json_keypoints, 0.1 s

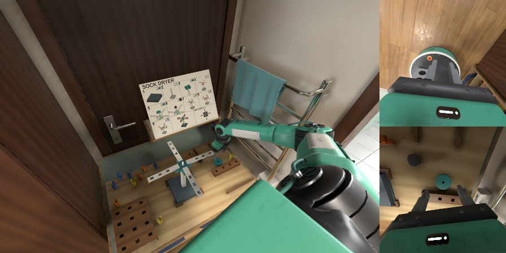R 505 -566 894, 0 1 -100, 11 -99 -1, 72. L 5 401 704, 0 0 -100, 100 3 0, 30. Base. Head -38 42. Camera 118 -53 1658, 59 -46 -66, -61 -79 0
{"right": {"points": [504.7, -567.0, 1014.0, 500.1, -520.0, 894.4, 510.5, -611.6, 893.6]}, "left": {"points": [4.8, 401.2, 824.4, 29.5, 401.8, 704.3, -20.4, 400.4, 704.4]}, "base": [0.0, 0.0, 0.000], "head": [-0.656, 0.725]}

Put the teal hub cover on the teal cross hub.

{"right": {"points": [503.9, -568.2, 999.5, 499.3, -521.3, 879.9, 509.6, -612.9, 879.1]}, "left": {"points": [4.9, 401.4, 824.3, 29.6, 401.8, 704.3, -20.4, 400.4, 704.4]}, "base": [0.2, -0.1, 0.000], "head": [-0.655, 0.726]}
